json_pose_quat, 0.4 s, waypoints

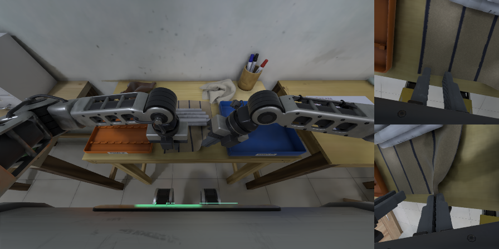R 297 -69 49, 0 50 -87, -1 -87 -50, 2. L 292 54 33, 0 0 -100, -1 -100 0, 21. Base. Head 0 56. Camera 111 0 440, 56 0 -83, 0 -100 0
{"right": {"position": [0.297, -0.069, 0.049], "rotation": [0.257, -0.967, 0.003, 0.000], "gripper": 0.002}, "left": {"position": [0.292, 0.054, 0.033], "rotation": [0.000, 1.000, -0.003, 0.001], "gripper": 0.021}, "base": [0.000, 0.000, 0.000], "head": [-0.001, 0.980]}

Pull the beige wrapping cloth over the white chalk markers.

{"right": {"gripper": 0.003}, "left": {"position": [0.292, 0.057, 0.027], "gripper": 0.044}, "head": [-0.003, 0.978]}
